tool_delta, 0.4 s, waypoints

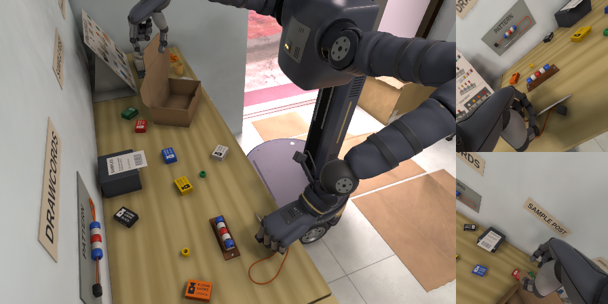R -195 327 738, 0 100 0, -95 0 -30, 21, tips 15 22 124, 15 72 125, 6 44 75, -10 40 66, -21 39 59. L 108 619 360, -6 100 -3, 92 7 39, 0, tips 17 -36 106, 20 -50 108, 7 -44 65, -10 -41 58, -21 -40 52. Base. Camera 628, 1 68 73, 100 -1 0

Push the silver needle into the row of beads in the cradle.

R500500500500500500501t500500500i500500500m500500500r500500499l500500500 L490495496t500497498i500503497m500499500r499499499l500499499 B500500500
